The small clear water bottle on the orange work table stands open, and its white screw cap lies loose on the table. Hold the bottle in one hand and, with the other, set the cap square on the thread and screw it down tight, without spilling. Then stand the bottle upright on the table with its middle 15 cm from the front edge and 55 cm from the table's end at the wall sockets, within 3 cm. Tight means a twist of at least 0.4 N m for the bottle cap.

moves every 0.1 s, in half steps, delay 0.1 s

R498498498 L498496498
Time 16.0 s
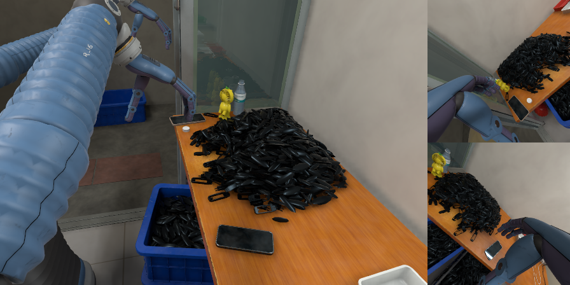C532 R470578396500600500597500524116t515473639i523611642m506611642r489611637e451556270 L442565512500600500403500476116t515527639i523389642m506389642r490388637e339573578

hold
Lr500512501
Lr499551491
Li501500500r500572464
Lr502559437
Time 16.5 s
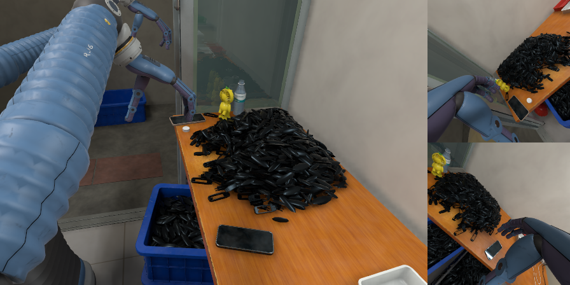C532 R470578396500600500597500524116t515473639i523611642m506611642r489611637e451556270 L442565512500600500403500476116t515527639i523389642m506389642r489427633e339573578

Lr502526446
hold
hold
R500496498502500500500 L502496498
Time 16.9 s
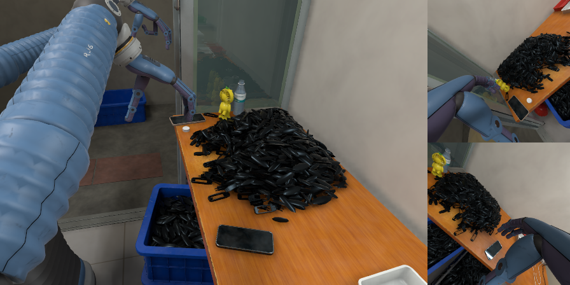C532 R470578396500600500597500524116t515473639i523611642m506611642r489611637e451556270 L442565512500600500403500476116t515527639i524389642m506389642r491469571e339573578

R504502498508500501500t500503501i500496500m500496500r500496500 L516500502502500500500t500497501i500504500m500504500
R510510501514500503500t500506502i500497501m500498500r500495500 L535506508506500499500t500494502i500507500m500507500
R518518504521500506500t500523506i499487502m500493500 L559514516510500499500t500491502i500510500m500510500
R523522508529500509500t500501501i500498500m500498500 L578518522512500499500t500489502i500510500m500510500
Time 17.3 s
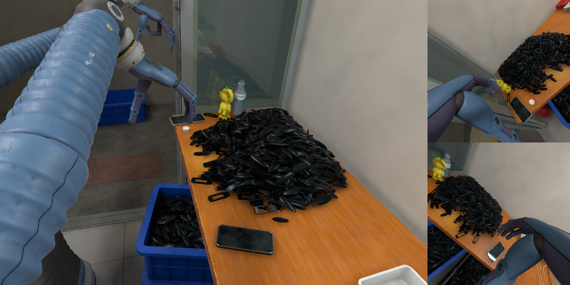C532 R471580397498600507597500524114t515478641i523607643m506608642r489607637e451559269 L447566514500600502403501476113t515523640i524395642m506395642r491469571e342573578

R527528511535500510500m500499500 L590520527512498497500t500490503i500510500m500511500
R529530511537498510500 L594520528512498497500t500490502i500510500m500511500e554502483
R527530511537498510500 L593520530514500497500t500489500i500510500m500511500
R527530511537500510500e481558466 L593520530514500497500t500489499i500511500m500510500
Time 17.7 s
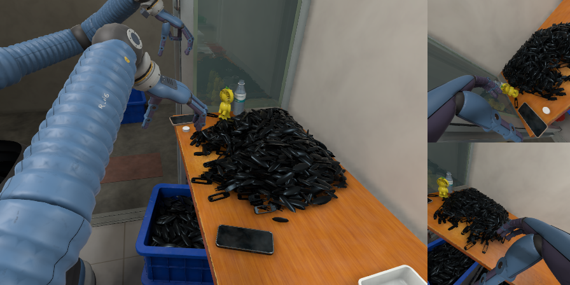C532 R477586402491595531597501525113t515478641i523605643m506606642r489607637e449570262 L467572521500599511403503475085t515508645i524409642m506409642r491469571e352575575

R529532513537500510500 L594522528515500495500i500511500m500510500
R529532513537500510500 L593520530515500495500t500498497i500505500m500505500
R527534513537500510500 L595524530514498497500t500496498i500505500m500505500
R527532513537500510500 L595524530514498497500t500495500
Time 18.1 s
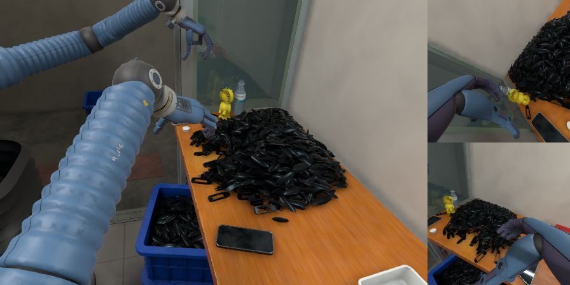C532 R483592406485583554597501526113t515478640i523606643m506606642r489607637e445582255 L487577527502598520403507476068t515502643i524420642m506420642r491469571e364575570

R529534513537500510500 L593524532515500495500i500503500m500503500e559504470
R529534513537500510500e484556484 L591524536515500495500t500495501e555502470
R527534515537500510500 L588524539515500495500t500490502i499506499m500506499r500500498e553506469
R526532517537500510500 L588526543515500495500t500499500i500501500m501500500r500500499e556508466
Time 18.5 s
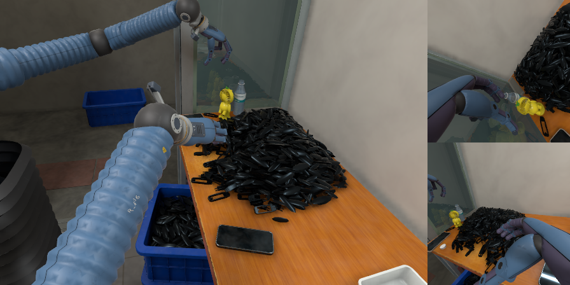C532 R489599410479564574596501526113t515478640i523606643m506606642r489607637e441595251 L507583535503595530403510476057t515495644i524423642m506423642r491469571e376576564

R526536517535500510500 L583532549512498497500t500501499i500499500e554512465
R526536517535500510500 L579534552512498497500r500500501e548514467
R524538517535500510500 L575538554513500495500m500499500e545514469
R524530517535500508500 L571532552513500495500
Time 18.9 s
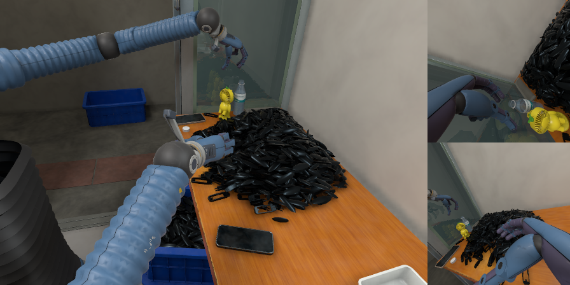C532 R495606414475542587596501527113t515478640i523606643m506606642r489607637e438606250 L525590545503593538404513476055t515493644i524423642m507423642r491469570e386577557

R521526514529500507500 L560526544510498497500
R517522510525500507500 L550522537508498497500
R511516507519502506500 L537514528506500497500
R507512507514502503500 L524510519
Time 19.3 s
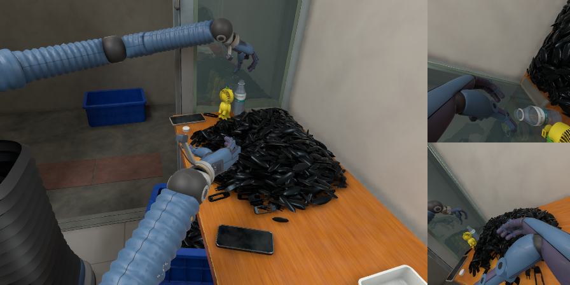C532 R500611417473521594596500528113t515478640i523606643m506606642r489607637e437615252 L538597554504590544404516476055t515493644i524423642m507423642r491469571e394579551

L511502511502500498500
hold
R496496502
hold
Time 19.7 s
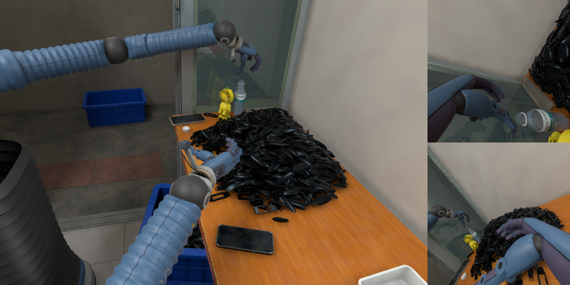C532 R501612418473517595596500527113t515477640i523606643m506606642r489607637e436619253 L541598556505589545404517476055t515493644i524423642m507423642r491469571e396580549

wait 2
R496494502 L496496500
R494492501 L496494500
L496494500
hold
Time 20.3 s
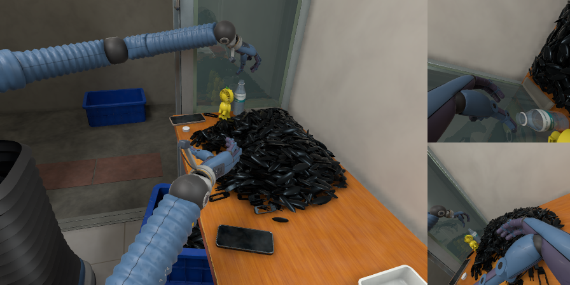C532 R500612418474517595596500527113t515477640i523606643m506606642r489607637e436619253 L541598556505589545404517476055t515493644i524423642m507423642r491469571e396580549

hold
L496506504t499499500m500501500
L493516509t499498500i500503500m500504500
L488530515t500488502i500506499m500506499r500500499
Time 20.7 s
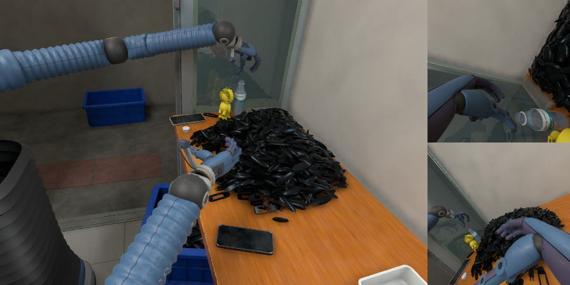C532 R500612418474517595596500527113t515477640i523606643m506606642r489607637e436619253 L540599557505589545404517476054t515492644i524423642m507423642r491469571e396580549

L486538519t500499500i500501500m500501500r501500500e489520509
L488546523t500497500i500502500m500502500r501500500e489520509
L492546523t500505499i500499501m500499501r500500501
L496540520
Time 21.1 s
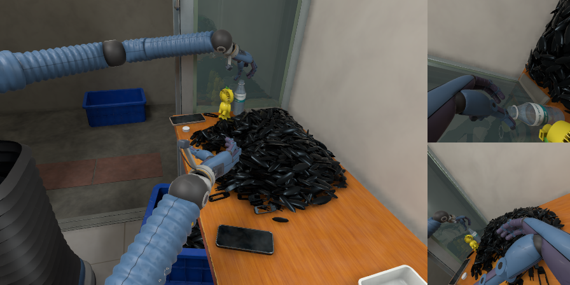C532 R500612418474517595596500527113t515477640i523606643m506606642r489607637e436619253 L538608561505589545404517476045t515487644i524427642m507427642r492469570e393584552

L498530518
L499520514
L499520514
L499514512
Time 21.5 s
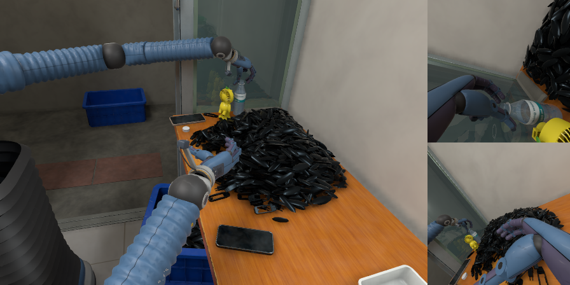C532 R500611417474517595596500527113t515477640i523606643m506606642r489607637e436619253 L539614563505589545404517477049t515490644i524426642m507427642r491469571e392587553

hold
hold
hold
Lt500497500i500504500m500504500
Lt500495501i500506500m500506500
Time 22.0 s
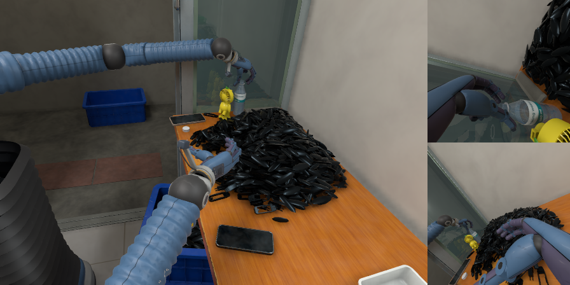C532 R500612418474517595596500527113t515477640i523606643m506606642r489607637e437619254 L539615563505589545404518477049t515490644i524427642m507427642r491469571e392588552

Li500506500m500506500
Lt500495500i500506500m500506500
Li500506500m500506500
Lt500497500i500506500m500506500
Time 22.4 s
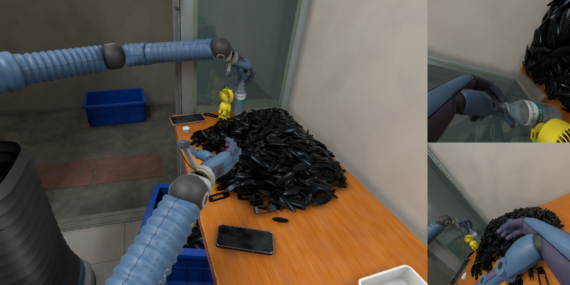C532 R500612418474517595596500527113t515477640i523606643m506606642r489607637e437619254 L539615563506589545404518477034t515484645i524435643m507435642r491469571e392588552

Lt500495500i500506500m500506500
Lt500495500i500506500m500502500
Lt500501500i500506500m500500499
Lt500497500i500502499m500504498r500500499
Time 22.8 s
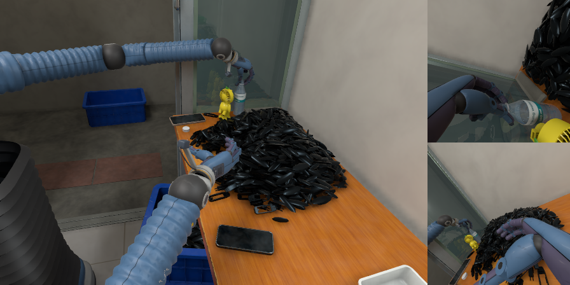C532 R500612418474517595596500527113t515478640i523606643m506606642r489607637e437619254 L539615563506589545404518477026t515481644i524441643m507439643r491469571e392588552

Lt500488500i499505497m499508497r500499497
Lt501482500i498506497m499509497r500500496
Lr500500496
Lt500485500i499508497m500511496r500500496
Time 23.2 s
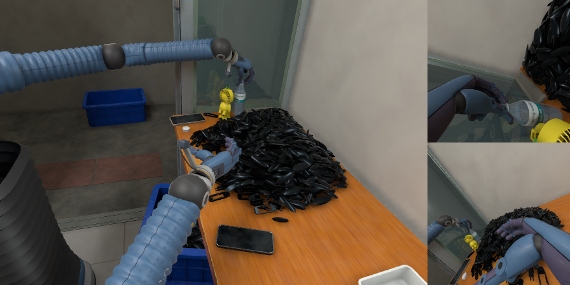C532 R500612418473517595596500527113t515477640i523606643m506606642r489607637e437619254 L539615563506589545404518477022t515478644i524442642m506439643r491468568e392588552

Lt500486500r500499496
Lr500499496
hold
L495492510i498507498r500499497
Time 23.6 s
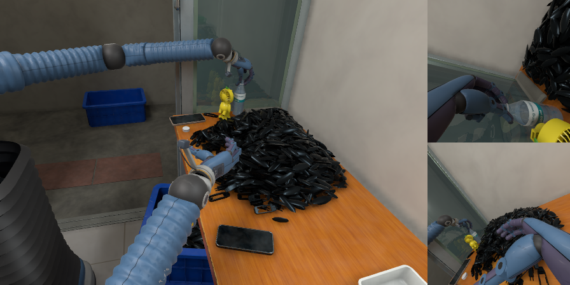C532 R500612418474517595596500527113t515477640i523606643m506606642r489607637e437619254 L539615563506589545404518477022t515478644i524443642m506440643r491467562e392588553

L495474510
L495442510r500499497
L495406512t500485500r500499498e507456493
L496500502500500500500t500483500i498508497m500512494r500498498
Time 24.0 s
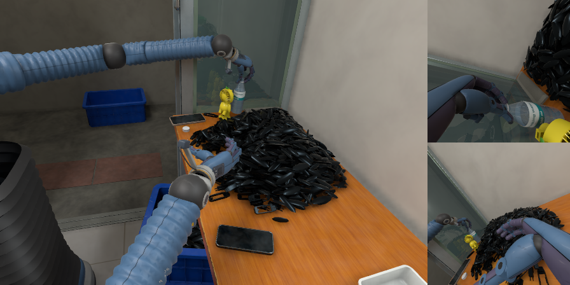C532 R501612418474517595596500527113t515477640i523606643m506606642r489607637e437620253 L539612563505589545404517477021t515478644i524443642m506440643r491466559e392587552

hold
L498502502t500483500
Li499508497
R498498502 L497502506
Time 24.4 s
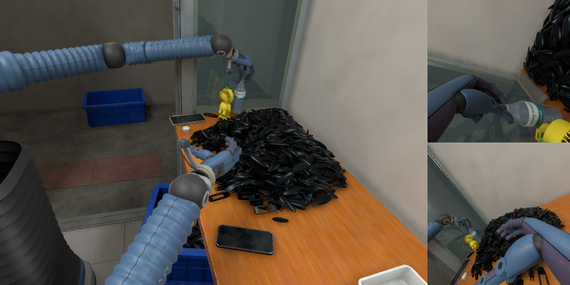C532 R500611418474517595596500527113t515477640i523606643m506606642r489607637e437619254 L539612563505589545404517477021t515478645i523444642m507440643r491464558e392587552

Lt500480500i499509497m499514494
L498496502500494500500t500479499m499514493
L500490498500486500500
L505478488500478500500
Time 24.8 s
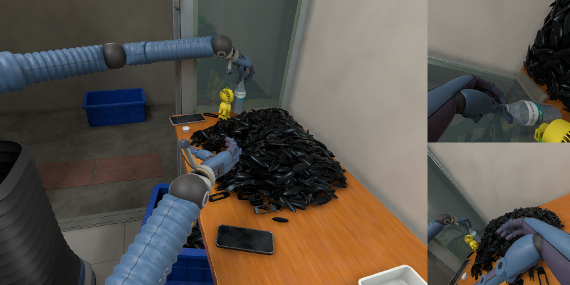C532 R500612418474517595596500527113t515477640i523606643m506606642r489607637e437619253 L539612563504589545405517474020t515477645i524445642m506440643r491464558e393587552

L508464481500470498500
L511440475502468498500
L515416469502472500500
L516400461500478500500e561448438
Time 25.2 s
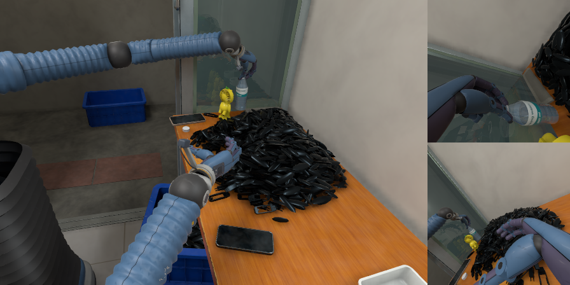C532 R500611418474517595596500527113t515477640i523606643m506606642r489607637e437619253 L541604559495589545412517456018t515476645i524447642m506440643r491464558e400583545

R496498500 L517398453500486500500e550444441
L514402443e544450446
L513410433502504500500i498504498m500515493e535458453
L502424422502514500500
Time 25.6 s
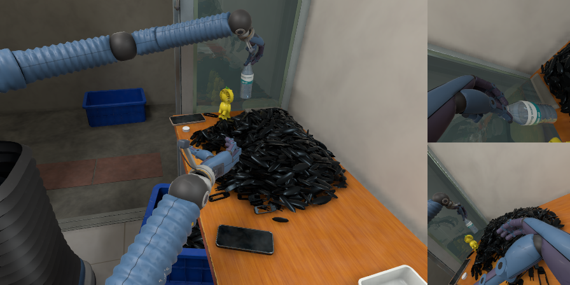C532 R500612418474517595596500527113t515477640i523606643m506606642r489607637e436620253 L544584549491589544416517449018t515476645i524447641m506440643r491464558e409572535

L487440414500522500500
L466462416500530500500
L452482423500536500500
L443496426500538500500e461520546
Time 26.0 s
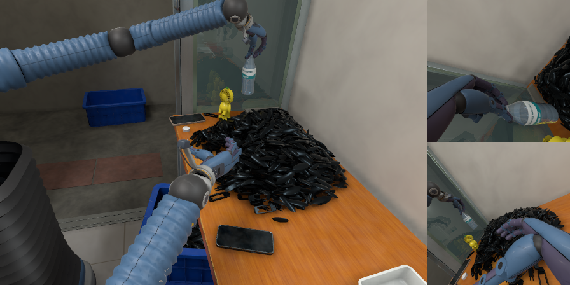C532 R500612418474517595596500527113t515477640i523606643m506606642r489607637e437620253 L541574531499589546408518465018t515476645i523446641m507440643r491464558e408568535

L443496426498538500500e461518542
L442496424498538502500e464518536
L442500424498538502500e466522533
L444504422498538502500e469524529
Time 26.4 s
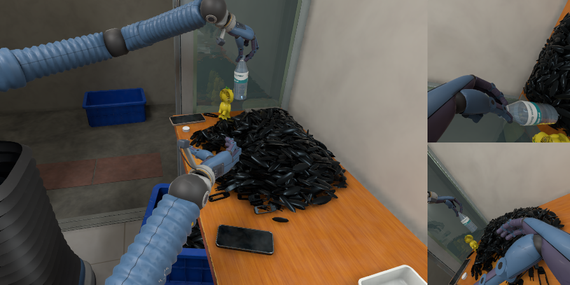C532 R500612418474517595596500527113t515477640i523606643m506606642r489607637e436620253 L530574515512589544402518491018t514476645i523446641m507440643r491464558e399571545

L444508420498538500500e473524525
L446516416498538500500
L447520414498538502500
L449524410498538502500
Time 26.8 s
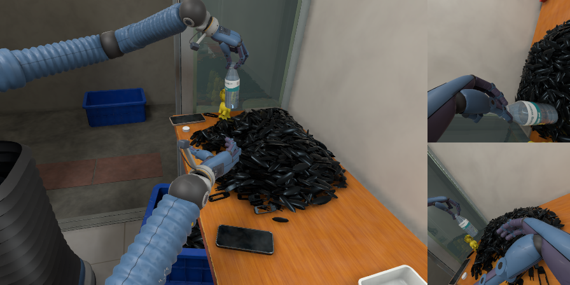C532 R500612418474517595596500527113t515477640i523606643m506606642r489607637e436620253 L519577498524589539403518518018t514476645i523446641m507440643r491464558e393575552

L451530408500536500500
L453536407500536500500e495528506
L453536407498536502500e498526502
L453536407498536502500e500528500
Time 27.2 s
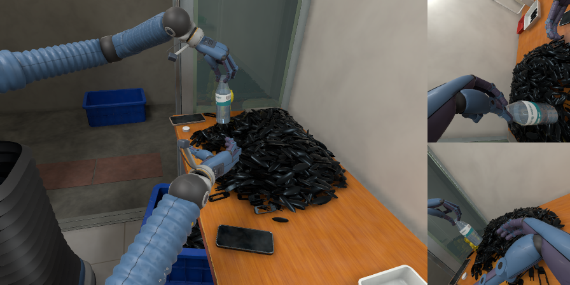C532 R500612418474517595596500527113t515477640i523606643m506606642r489607637e437620253 L510583478533589532411517543018t514476645i523446641m507440643r491464558e391580554

L453532407498536500500e504528496
L453536409498534500500t502481499i500504498m499516492e507532495
L457536413498532502500e511530491
L462526424500530502500e511524491
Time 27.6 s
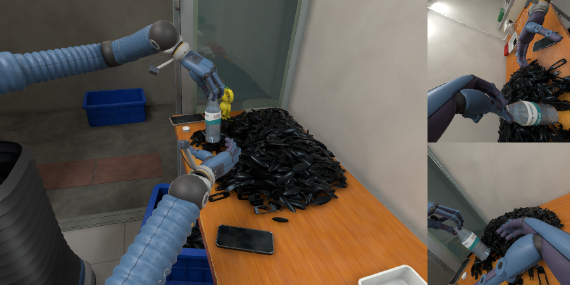C532 R500612418474517595596500527113t515477640i523606643m506606642r489607637e437620253 L501591458540589523425517564018t515476644i523446641m507440643r491464558e391585554

L466524436500526500500e511522489
L475516453498518500500e507518493
L481508468498512500500
L488504483500508500500
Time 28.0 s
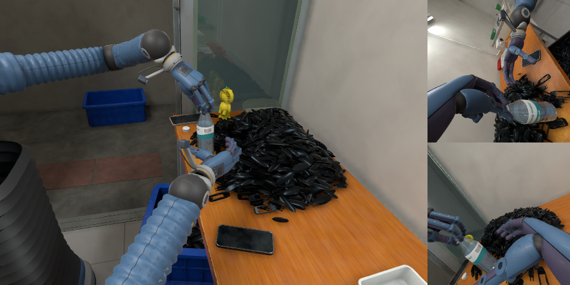C532 R500611418474517595596500527113t515478640i523606643m506606642r489607637e437619253 L495596445543589516436517575018t516476644i524446641m507440643r491464558e392589552

hold
Lt499481499i499503499
L498496502498500500500
hold
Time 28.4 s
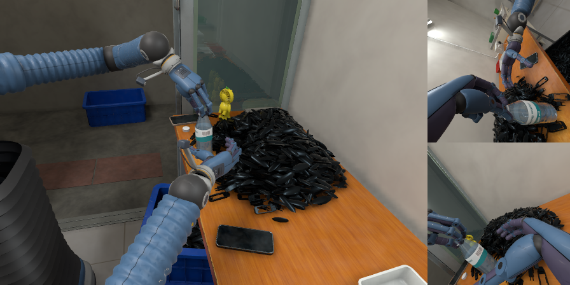C532 R500612418474517595596500527113t515477640i523606643m506606642r489607637e436619253 L494597444543589515438517577018t516476644i524446641m507440643r491464558e393589552

Rt500503501m500499500r500499500
R494500516t500506501i500496500m500496500r500495500
R490506535m500495500
R486514561498500498500t500504500i500496500m500495500r500495500
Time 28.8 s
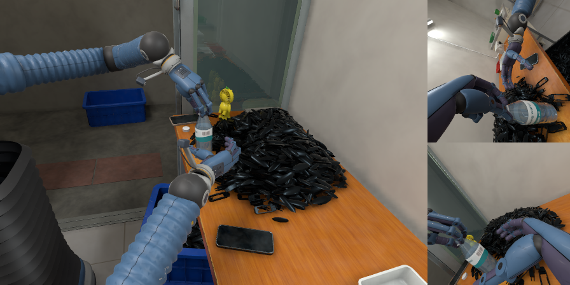C532 R500612420474517595596500527106t515482642i523603643m506603642r490603637e437620254 L494597444543589514438517577018t515476644i524446641m507440643r491464558e393590552

R480518580t500504500i500496500m500495500r500495500
R474514592498500498500i500496500m500495500r500495500
R470510593t499503502i500496500m500495500r500495500
R471502583t500502501i500496500m500495500r500495500e520550580
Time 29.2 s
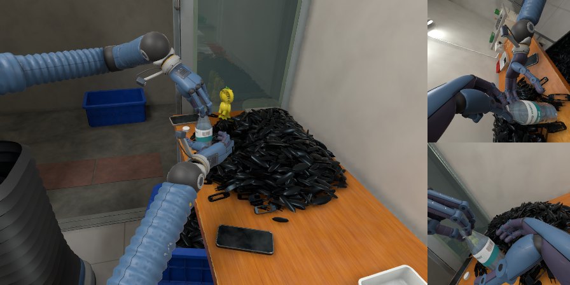C532 R496616437473519595596499527095t515487642i523598642m506597642r490597637e441632267 L494597444543589514438517577018t515476644i524446641m507440643r491464558e393590552

R475498570t500501502i500496500m500495500r500495500
R480496552i500496500m500495500r500495500
R484496539t500505498i500496500m500495500r500495500 L498494498
R490494521t500506498i500496500m500495500r500495500
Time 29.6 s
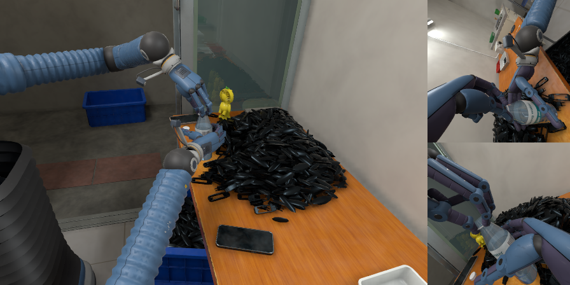C532 R492617450473519595596499527088t515488644i523593642m506590642r490591637e444641282 L494597444543589514438517577018t515476644i524446641m507440643r491464558e393590552

Ri500496500m500495500r500495500
Ri500495500m500495500r500495500 Li499502500
Rt500504499i500495500m500495500r500495500
Rt500503500i500495500m500495500r500495500 L498496500
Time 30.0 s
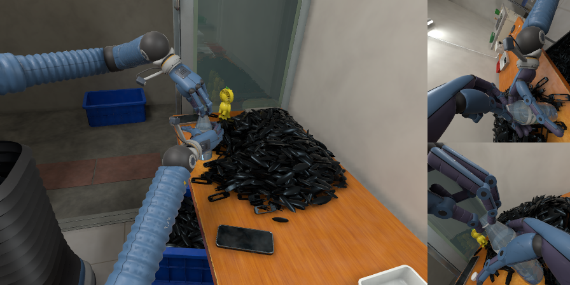C532 R491616452474519595596499527078t515493642i523587642m506584642r490584637e445643285 L494597444543589514438518576018t515476644i523445642m507440643r491464558e393590552

R498498500t500503500i500495500m500495500r500495500
Rt500503501i500495500m500495500r500495500
Rt500505501i500495500m500495500r500495500
Ri500495500m500495500r500495500
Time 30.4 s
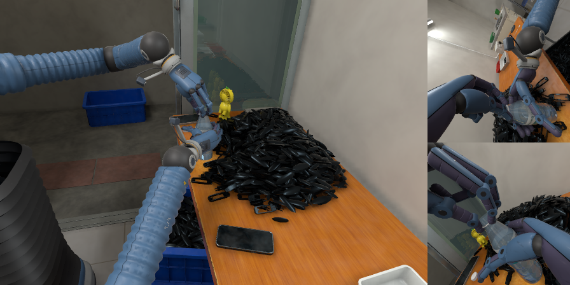C532 R491617452474519595596499527067t515497642i523581642m506577642r490578637e445643285 L494597444543589514438518577018t515476644i523445642m507440643r491464558e393590552

Rt500504500i500495500m500495500r500495500
Rt500504501i500495500m500495500r500495500
Rt500505501i500495500m500495500r500495500 Lt499482499m499517491
Rt500505501i500494500m500495500r500495500
